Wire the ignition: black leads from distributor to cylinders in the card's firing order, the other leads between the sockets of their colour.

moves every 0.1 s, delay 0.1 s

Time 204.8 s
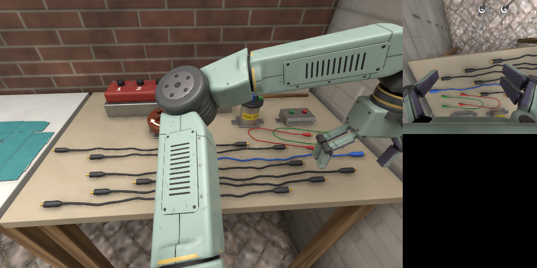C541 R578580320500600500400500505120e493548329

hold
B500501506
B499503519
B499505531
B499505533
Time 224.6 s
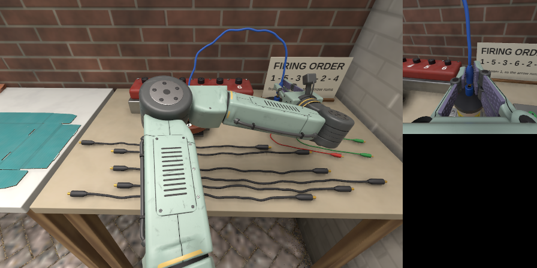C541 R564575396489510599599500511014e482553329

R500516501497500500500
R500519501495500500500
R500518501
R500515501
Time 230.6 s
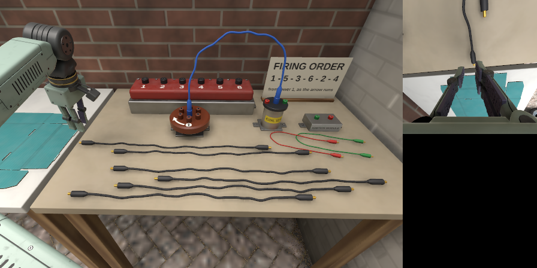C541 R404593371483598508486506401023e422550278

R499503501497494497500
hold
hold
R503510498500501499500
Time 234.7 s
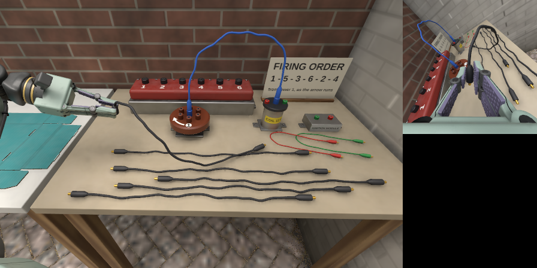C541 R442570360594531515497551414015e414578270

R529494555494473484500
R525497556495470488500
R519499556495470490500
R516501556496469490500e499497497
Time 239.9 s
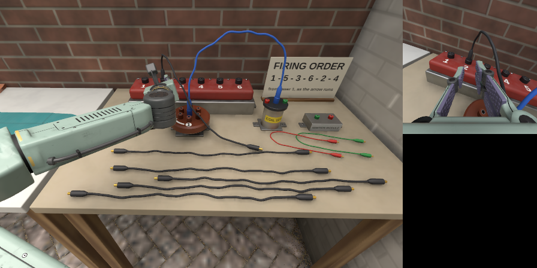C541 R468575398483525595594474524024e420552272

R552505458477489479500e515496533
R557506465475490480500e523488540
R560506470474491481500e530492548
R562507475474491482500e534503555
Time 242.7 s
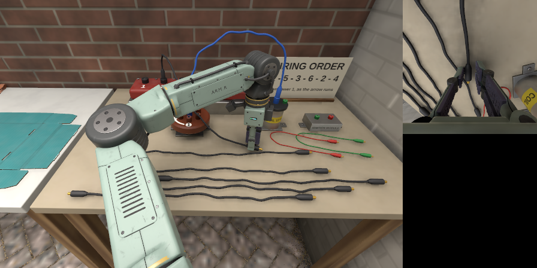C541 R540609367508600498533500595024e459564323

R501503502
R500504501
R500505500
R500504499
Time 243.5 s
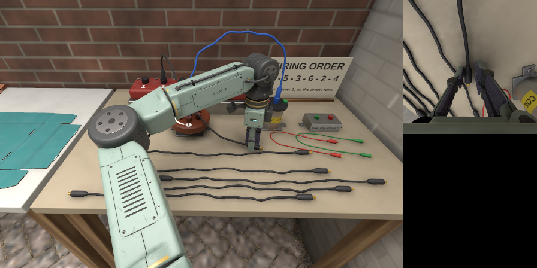C541 R541610368508600498533499595024e459565324

hold
hold
R500501499
hold
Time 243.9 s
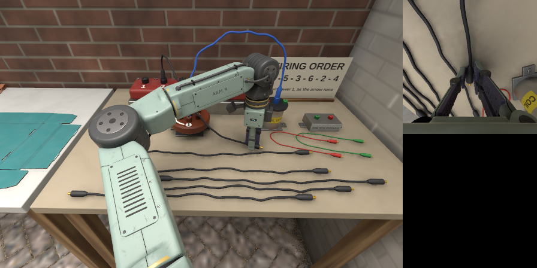C541 R541610368508600498533499595015e459565324

hold
hold
hold
hold
R500491500503502501500
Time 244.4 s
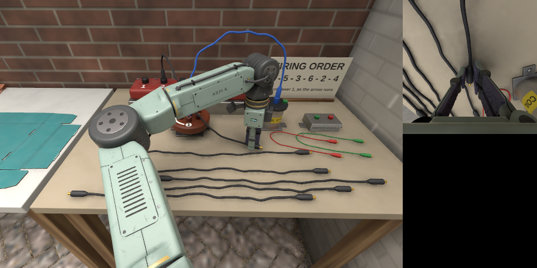C541 R541610368508600498533500595015e459565324

R499479501508505503500
R495468503518510508500e496470490
R490464504526515512500e493462485
R484466506529516516500e489463481
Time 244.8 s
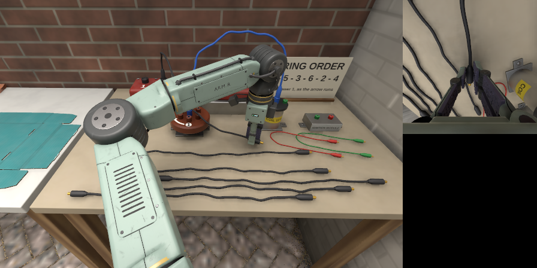C541 R540603368502599511540489591014e459559322

R478469507529516518500e487467478
R473472508528516520500e485480480
R471475509526514521500e483490483
R467477511526513523500e480497484
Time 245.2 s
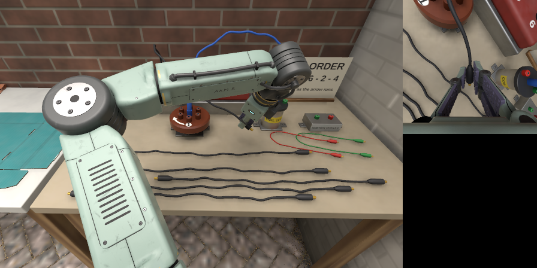C541 R531589371486584552566469569014e453546314

R462478512526512525500e476499481
R458481514525510526500e473503479
R455484517525508527500e473506478
R456491524524504527500e479513486
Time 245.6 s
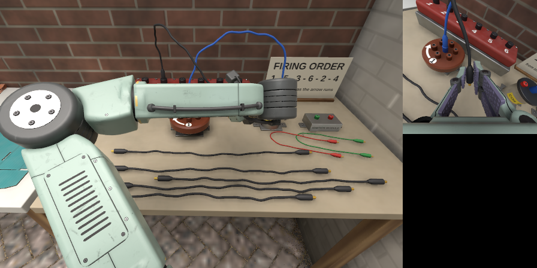C541 R518581375475556579584473546014e444546306

R462498530523501526500e487519497
R474508532517499520500e495523507
R485513529510499513500e503518511
R492512523504499506500
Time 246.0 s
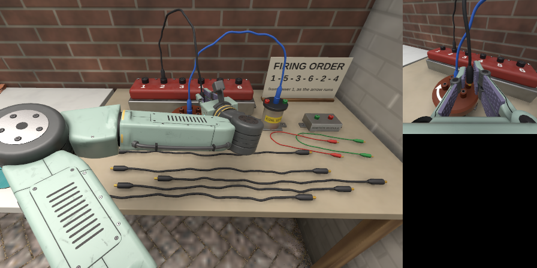C541 R500579387465513593593496536015e437553303

R495507515
R497504508
hold
hold
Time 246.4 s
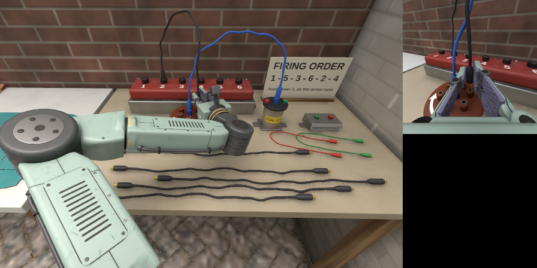C541 R497583394463508593593500537014e438556305

hold
hold
hold
hold
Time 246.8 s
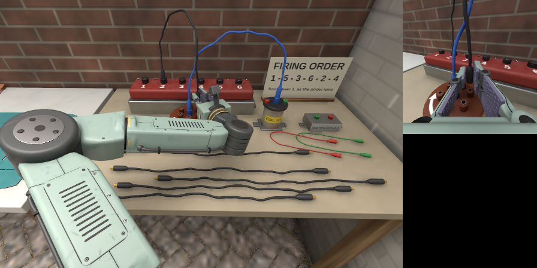C541 R497583394463508593593499537014e438556305

hold
R501504500501500501500
R502508500502500501500
R502510500
R501509500
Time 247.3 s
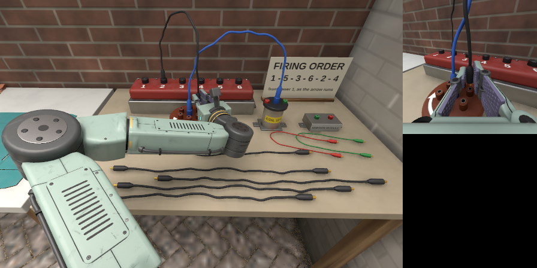C541 R497584394463506593593500537014e438557306

R500510500
R500512500
R500516501498500499500
R500518502496500498500
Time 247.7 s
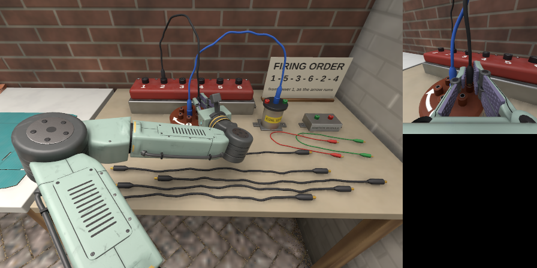C541 R498588394463505593593500537014e439559308

R500518502
R500512501
R500506501497501500500
R500499500499501500500
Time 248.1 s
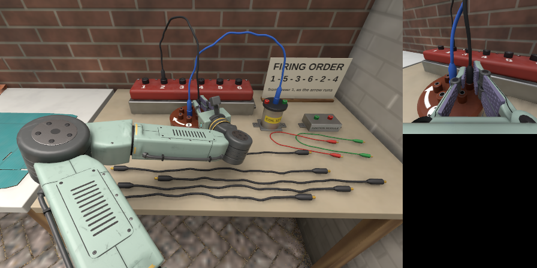C541 R497589395463506593593499537015e439560308

R501498500
R501497500500500500500
hold
hold
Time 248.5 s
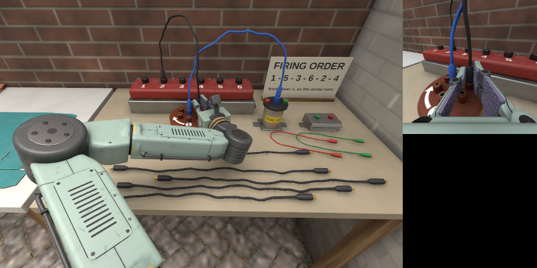C541 R497589394463506593593500537015e439559307

hold
hold
R500497500501500500510
R500497500501500500509
R500500500
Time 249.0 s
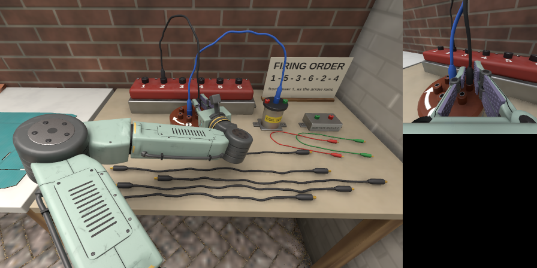C541 R498588394463506593593499537019e439559307

hold
R501501498
R505498488
R510495477499500498500
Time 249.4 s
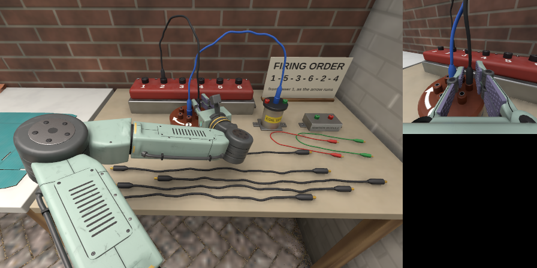C541 R498588393463506593593499537024e439559307

R519492470492498489500
R527489470485496480500e508507510
R539491475481494474500e521502520
R547494480480492473500e535487525
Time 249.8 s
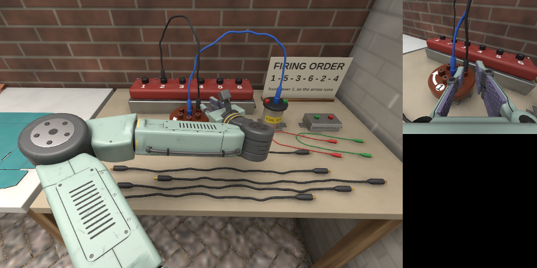C541 R507585381463526589590487541024e440560309

R555497483478489473500e546471524
R560498483478487474500e551464520
R562499483478486475500e552480521
R562501483478485476500e550488519
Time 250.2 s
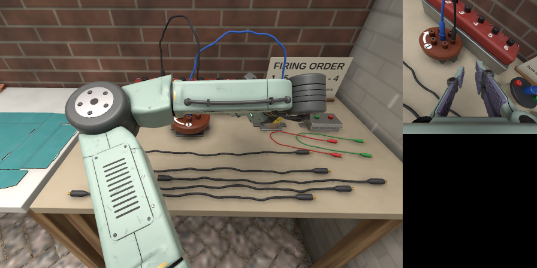C541 R530583374468564569573470562024e458551319

R562503482479484476500e549497518
R561503481480483478500e545499514
R560505481479482478500e542501511
R559507483479480478500e538509511
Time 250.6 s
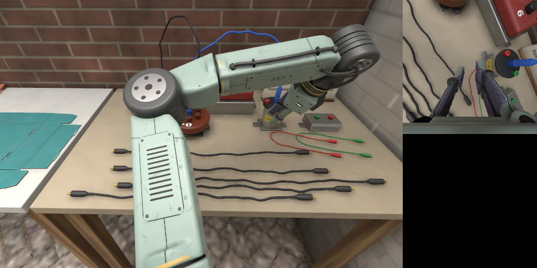C541 R557584367481590539544473586024e479548326

R554512485479479478500e531521512
R545518488480479480500e522528512
R530522493484483484500e507528509
R515521497489487488500
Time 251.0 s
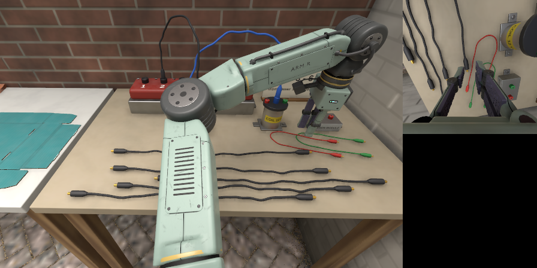C541 R578590360503600507510493599024e494555331

R504513499494493493500
R500505500
hold
hold
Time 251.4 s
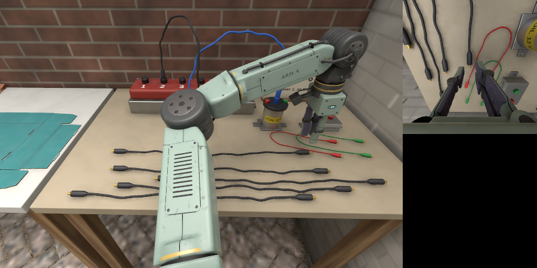C541 R581594360511599500501500600024e493561333

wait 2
R497510499500499501500
R494520498
R493526499500499501500
R495525499
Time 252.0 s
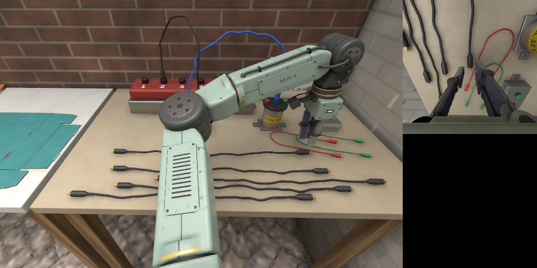C541 R579598360510600500500500600024e491564333

R498521499e495509501
R499516500e495505500
R499510500
R500505500
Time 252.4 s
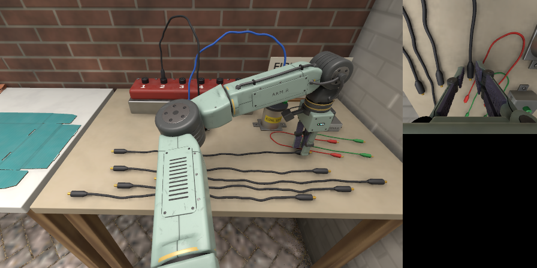C541 R578607359509600500500500600024e488568334

R501501496
R500501492
R500501494
R500502498
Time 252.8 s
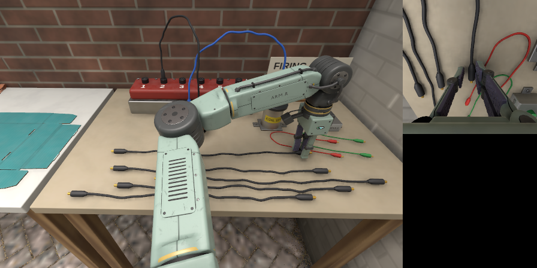C541 R578609358509600500500500600024e488569334

R500504500
R500505500
R500504500
hold
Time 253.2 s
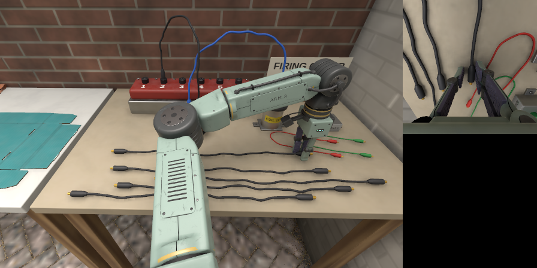C541 R578610357509600500500500600024e487569334

R500502500500499500476
hold
hold
hold
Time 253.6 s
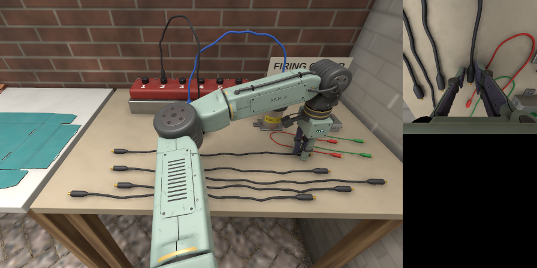C541 R578610357509600501499499600018e487569334

hold
hold
hold
hold
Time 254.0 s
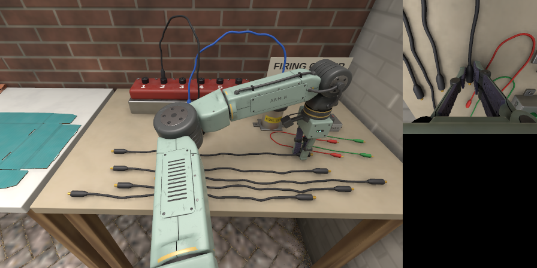C541 R578610357509600501499499600015e487569334

hold
hold
R500488500501502502500
R498474502504504504500
R490458509510508508500e507465494
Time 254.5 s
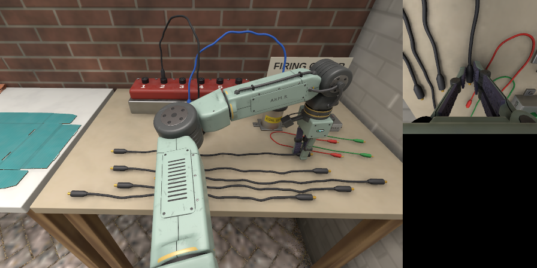C541 R578609357508600501500499600015e488568334

R480451516516511513500e504456490
R469454524518512516500e498459488
R461462530517511517500e489466487
R455471535516511517500e484472487
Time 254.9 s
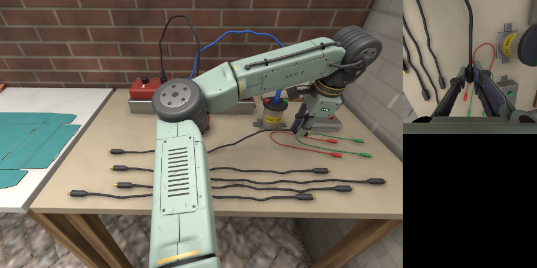C541 R570590364493598521516480597015e489553330

R452475537517510518500
R452480537516509518500
R451482538516509519500
R451484539515509520500e479483486
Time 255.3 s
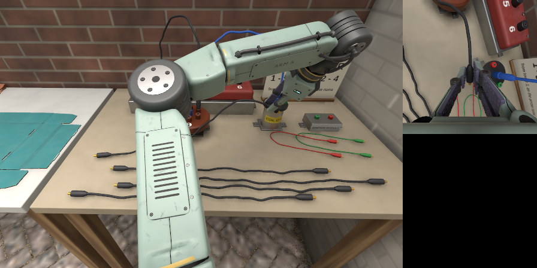C541 R550579379475586545537466587015e481543325

R452485539515508521500e481491490
R453485540514507522500e482501494
R453488543513507524500e482512499
R455490545513506525500e485514501
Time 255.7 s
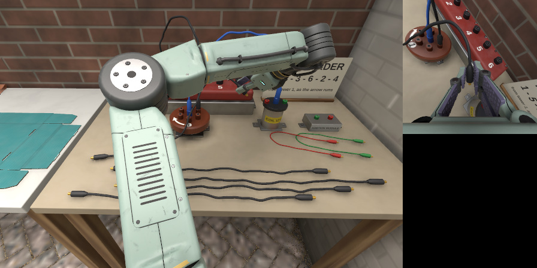C541 R530572395458564564557464573015e472540321

R456492547512505526500e487515502
R460496548511505527500e491520506
R463501549509505528500e495519507
R472506542506504525500e499517507
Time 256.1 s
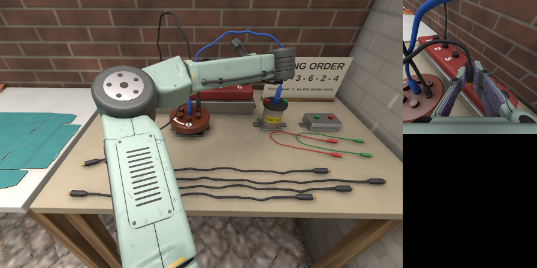C541 R511568415445534576574478564015e467546322

R480507533504502520500e501520508
R487508523503501514500e502517507
R493507514501501508500
R498504506500501503500
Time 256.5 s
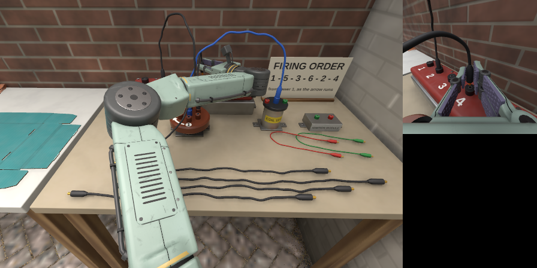C541 R501571430440511579580498561015e468554325

R500501502500501501500
hold
hold
hold
